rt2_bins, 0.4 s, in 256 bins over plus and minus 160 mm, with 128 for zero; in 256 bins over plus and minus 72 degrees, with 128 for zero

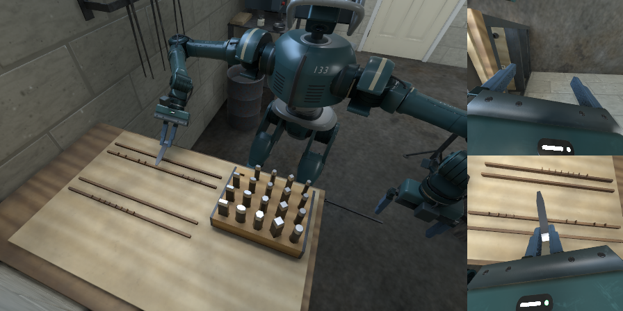R 486 -306 94, 69 13 -71, 41 -88 23, 15. L 379 420 114, 0 0 -100, 0 100 0, 110. Base. Camera 852 190 664, -58 -35 -74, -53 85 1

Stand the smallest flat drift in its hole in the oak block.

0 119 183 156 78 131 179 254 128 128 128 128 128 128 0 128 128 128
